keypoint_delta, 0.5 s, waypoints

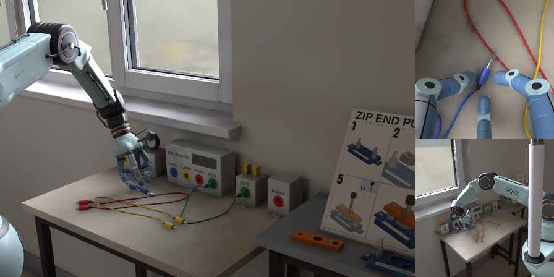R -223 618 1537, 34 89 -31, -74 6 -67, 33, tips 0 -22 147, 19 11 147, -26 14 149. Base. Camera 653, -1 30 95, 100 3 0

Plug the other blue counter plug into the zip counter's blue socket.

R504490500498501501508500504t500499500i500500500m508497498 B500500500
